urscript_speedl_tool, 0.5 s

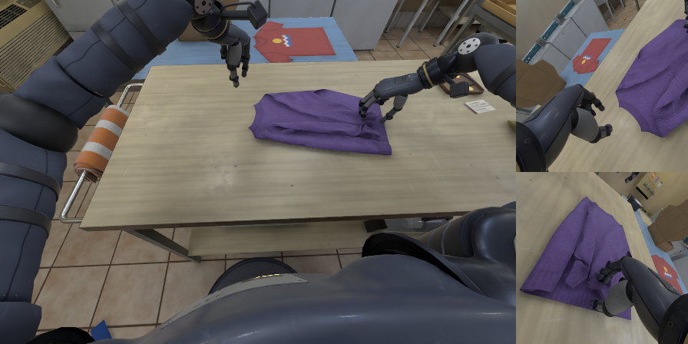R 355 410 454, 0 100 0, -94 0 35, 38, tips 15 20 124, 24 74 125, 6 73 125, -10 40 66, -22 39 59. L -46 292 473, 0 100 0, -39 0 -92, 18, tips 15 -24 125, 15 -70 126, 7 -44 75, -10 -40 66, -22 -39 60. Base. Head -15 58. Camera 1295, 0 85 53, 100 0 0

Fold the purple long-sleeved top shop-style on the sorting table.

speedl(in_tool([-0.006, -0.003, -0.050, -0.01, 0.01, 0.10]), a=5) # right
rq_move(155) # right
set_thumb([0.000, 0.000, 0.000]) # right
set_index([0.000, 0.000, 0.000]) # right
set_middle([0.000, 0.000, 0.000]) # right
set_ring([0.000, 0.000, 0.000]) # right
set_little([0.000, 0.000, 0.000]) # right
speedl(in_tool([0.000, 0.000, 0.000, 0.00, 0.00, 0.00]), a=5) # left
rq_move(207) # left
set_thumb([0.000, 0.000, 0.000]) # left
set_index([0.000, 0.000, 0.000]) # left
set_middle([0.000, 0.000, 0.000]) # left
set_ring([0.000, 0.000, 0.000]) # left
set_little([0.000, 0.000, 0.000]) # left
set_base([0.000, 0.000, 0.000])
set_head([0.00, 0.00])
